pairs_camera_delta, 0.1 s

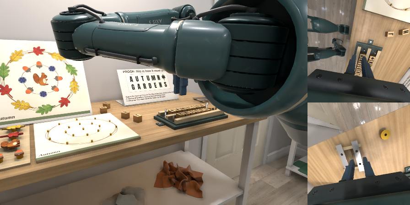R 267 -42 975, -1 97 25, 40 24 -88, 26. L 81 -37 614, 0 97 25, -53 -21 82, 18. Base. Camera 234, 2 -97 -25

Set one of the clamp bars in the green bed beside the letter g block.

R: position x=+1 y=+6 z=+2 rotation rx=+0.0 ry=+0.1 rz=+0.1 | L: position x=+0 y=+0 z=+0 | base forward=+0 left=+0 turn_left=+0.0
